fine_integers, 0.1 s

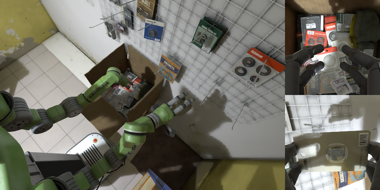R 651 -243 1278, 94 -12 -32, -32 8 -95, 104, tips 18 -64 146, 18 56 147, -18 58 146, -18 -58 147. L 647 161 883, 37 4 -93, 10 -99 0, 31, tips 18 23 146, 18 -23 147, -18 -23 147, -18 23 147. Camera 369 -281 1913, 27 26 -93, 75 -66 3
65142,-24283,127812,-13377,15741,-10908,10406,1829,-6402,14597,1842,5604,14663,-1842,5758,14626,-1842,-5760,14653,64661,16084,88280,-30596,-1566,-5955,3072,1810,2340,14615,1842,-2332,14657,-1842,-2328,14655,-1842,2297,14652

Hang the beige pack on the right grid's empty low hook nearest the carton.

64274,-26519,126679,-13374,15751,-10903,8906,1829,-5798,14689,1842,4989,14742,-1942,5131,14759,-1842,-5190,14732,64644,16052,88296,-30591,-1566,-5958,3090,1809,2326,14612,1842,-2357,14630,-1842,-2302,14647,-1842,2258,14658
